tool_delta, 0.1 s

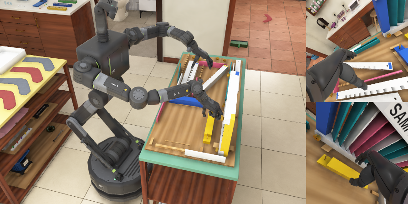R 299 1067 1188, 0 100 0, 96 0 -28, 58, tips 15 11 124, 24 83 126, 6 83 125, -10 40 67, -22 39 60. L 290 985 1581, 0 100 -1, -99 0 12, 96, tips 15 12 123, 21 -106 124, 4 -106 125, -13 -107 122, -28 -104 102. Base. Camera 1171, -2 63 78, 100 3 0

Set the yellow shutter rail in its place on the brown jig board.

R499500520500500500501t500500500i500499500m501500500r500500499l500500499 L500499500500500500500 B500500500
